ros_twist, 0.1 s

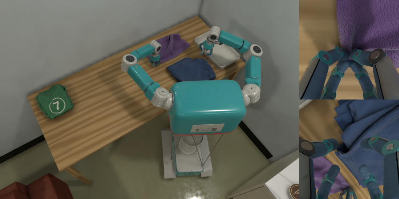R 499 -89 949, 10 10 -99, -70 71 0, 46, tips 0 -29 123, 30 0 123, 0 30 123, -29 0 123. L 517 278 795, 0 0 -100, 96 -28 1, 4, tips 0 9 123, 8 0 123, 0 -8 122, -9 0 121. Base. Camera -633 370 2351, 47 -2 -88, -5 -100 0

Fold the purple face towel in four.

right_twist: {linear: {x: 0.000, y: 0.000, z: 0.000}, angular: {x: 0.00, y: 0.00, z: 0.00}}
right_gripper: {position: 0.046}
right_thumb: {thumb_x: 0.000, thumb_y: 0.000, thumb_z: 0.000}
right_index: {index_x: 0.000, index_y: 0.000, index_z: 0.000}
right_middle: {middle_x: 0.000, middle_y: 0.000, middle_z: 0.000}
right_ring: {ring_x: 0.000, ring_y: 0.000, ring_z: 0.000}
left_twist: {linear: {x: 0.000, y: 0.011, z: 0.018}, angular: {x: 0.00, y: 0.00, z: 0.00}}
left_gripper: {position: 0.000}
left_thumb: {thumb_x: 0.000, thumb_y: 0.000, thumb_z: 0.000}
left_index: {index_x: 0.000, index_y: 0.000, index_z: 0.000}
left_middle: {middle_x: 0.000, middle_y: 0.000, middle_z: 0.000}
left_ring: {ring_x: 0.000, ring_y: 0.000, ring_z: 0.000}
cmd_vel: {linear: {x: 0.000, y: 0.000}, angular: {z: 0.00}}
